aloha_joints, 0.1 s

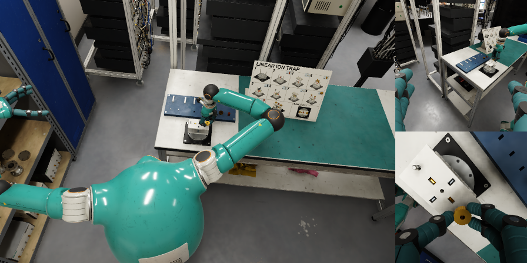R joints 70 99 -60 122 -80 82 -76, 358 -371 121, 0 -1 -100, 46 -89 1, 16, tips 0 -17 145, 12 16 146, -12 16 147. L joints 50 70 23 93 -57 93 -113, 419 318 450, 35 -87 -34, -92 -38 2, 126, tips 0 75 145, 12 -74 147, -12 -74 147. Torso joints 477. Base. Camera -393 -2 1272, 51 -22 -83, -32 -95 5
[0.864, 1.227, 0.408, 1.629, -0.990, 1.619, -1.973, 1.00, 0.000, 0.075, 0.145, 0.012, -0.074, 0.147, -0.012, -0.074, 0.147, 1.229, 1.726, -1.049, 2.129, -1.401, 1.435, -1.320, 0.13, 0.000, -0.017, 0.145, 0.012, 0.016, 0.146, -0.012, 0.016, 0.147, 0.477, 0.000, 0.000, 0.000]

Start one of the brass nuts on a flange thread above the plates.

[0.862, 1.226, 0.407, 1.629, -0.991, 1.619, -1.974, 1.00, 0.000, 0.075, 0.145, 0.012, -0.074, 0.147, -0.012, -0.074, 0.147, 1.245, 1.721, -1.069, 2.124, -1.399, 1.434, -0.841, 0.01, 0.000, -0.010, 0.142, 0.012, 0.009, 0.144, -0.012, 0.010, 0.145, 0.478, 0.000, 0.000, 0.000]
